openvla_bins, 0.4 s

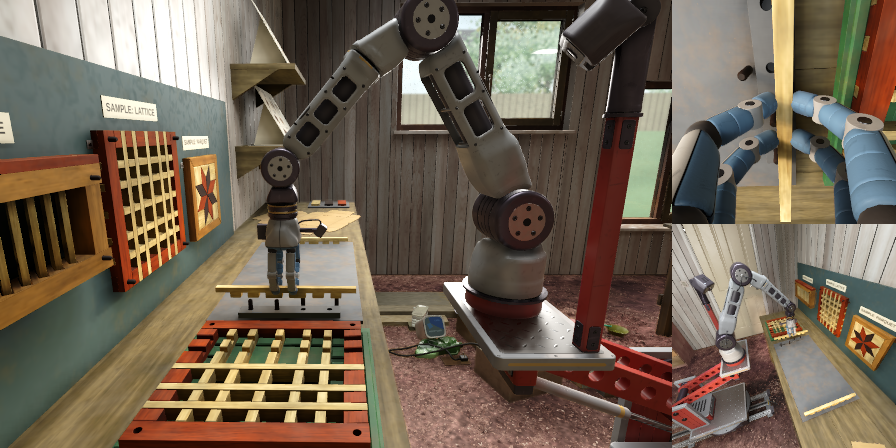R -108 131 816, 0 97 23, -2 23 -97, 8, tips 19 -11 146, 18 13 146, -18 12 146, -18 -12 146. Camera 1245, 0 -97 -23

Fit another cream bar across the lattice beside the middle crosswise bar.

128 146 52 128 128 128 0 128 128 128 128 128 128 128 128 128 128 128 128
